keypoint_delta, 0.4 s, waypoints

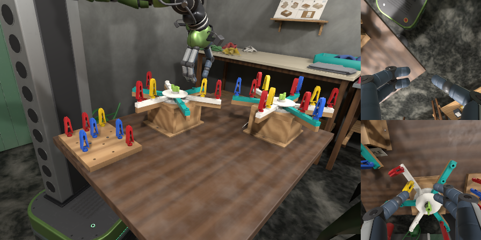R 67 168 708, 3 100 3, -70 4 -71, 49, tips 0 -33 145, 12 33 147, -12 33 146. L 56 148 1131, 0 100 0, -1 0 100, 37, tips 0 28 130, 12 -27 131, -12 -26 131. Base. Camera 354, 2 42 91, 100 -5 0

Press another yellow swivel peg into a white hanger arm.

R498495501477502479506497508t500508501i500488500m500489500 L501500500500500504500501495t500500500i500500500m500500500 B500500500
